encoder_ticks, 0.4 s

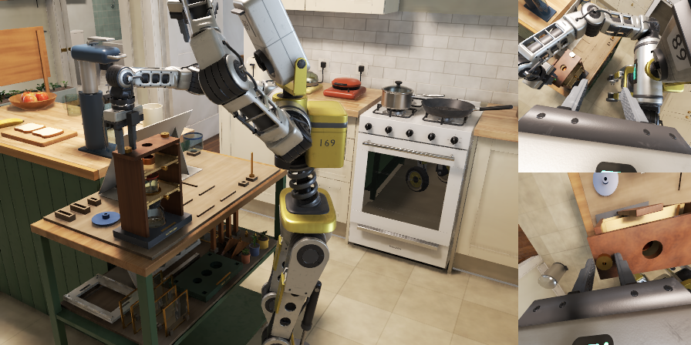R joints 104 -8 -89 44 -79 99 83, 519 58 329, 1 1 -100, -50 -87 -1, 36. L joints 139 39 -74 77 151 -107 -23, 284 120 656, -7 -57 -82, -99 13 0, 60. Torso joints 480. Base. Camera 130 1378 804, 0 -92 -38, -100 0 1
3236,1952,1034,2545,1148,3173,2990,36,3634,2488,1201,2925,3761,826,1788,60,480,0,0,2048

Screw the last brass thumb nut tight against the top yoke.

3230,1953,1045,2548,1134,3178,2598,21,3634,2488,1201,2925,3761,826,1788,60,480,0,0,2048
